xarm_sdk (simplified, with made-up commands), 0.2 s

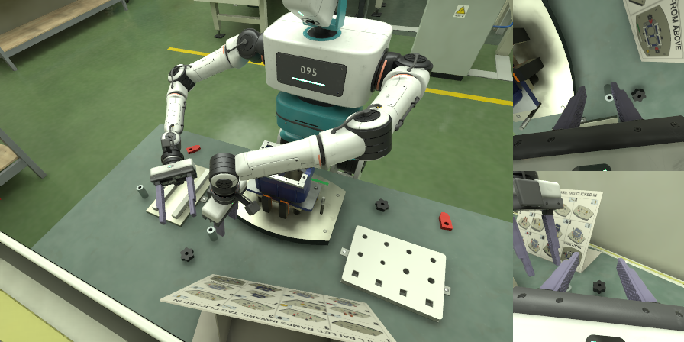R 596 -181 142, 71 67 -20, 67 -74 -7, 76. L 534 -63 103, -1 -18 -98, 100 0 -1, 50. Base. Camera 818 276 796, -53 -39 -75, -51 85 -8
right.set_servo_cartesian([595.9, -180.6, 142.1, -159.4, -77.8, 22.3])
right.set_gripper_position(506)
left.set_servo_cartesian([534.2, -63.2, 103.2, -179.4, 10.3, 90.3])
left.set_gripper_position(334)
base.move(0.0, 0.0, 0.0)

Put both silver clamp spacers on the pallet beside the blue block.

right.set_servo_cartesian([623.2, -214.3, 127.8, -197.3, -71.2, 58.8])
right.set_gripper_position(420)
left.set_servo_cartesian([552.1, -106.1, 91.0, -180.2, 11.9, 94.4])
base.move(-0.1, 0.0, 0.0)
